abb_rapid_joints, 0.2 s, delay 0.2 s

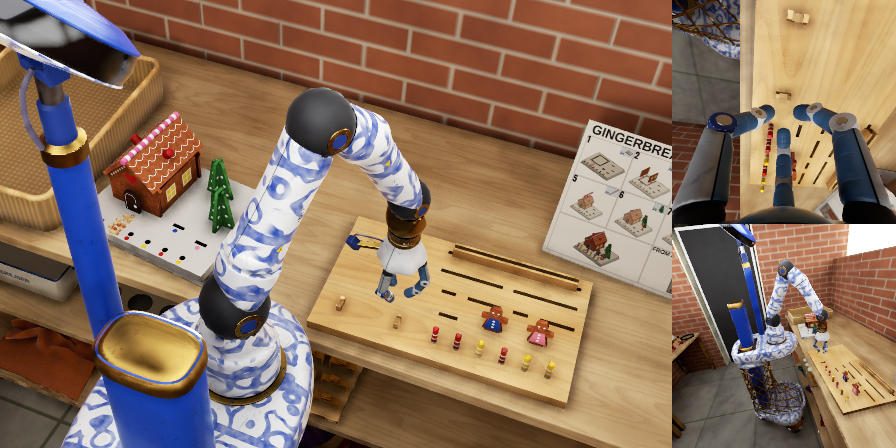R joints 39 20 7 130 -1 29 -13, 359 -181 929, 4 1 -100, 95 -31 3, 26, tips 0 -21 147, 18 10 146, -19 10 147. Torso joints 576. Base. Camera -697 -444 2216, 65 24 -72, 38 -92 3
MoveAbsJ [38.9,19.8,7.2,129.9,-1.4,28.9,-12.9], vmax, fine, tool0;
g_MoveTo 26.0;
Set_thumb [0.0,-20.9,146.7];
Set_index [18.2,10.4,146.2];
Set_middle [-18.5,10.1,146.8];
Set_torso [575.8];
Set_base [0.0,0.0,0.0];

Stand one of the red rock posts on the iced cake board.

MoveAbsJ [47.8,28.8,6.2,120.2,-4.3,31.3,-19.1], vmax, fine, tool0;
g_MoveTo 26.1;
Set_thumb [0.0,-20.7,146.7];
Set_index [18.3,10.3,146.2];
Set_middle [-18.7,10.1,146.7];
Set_base [0.0,-0.1,0.0];
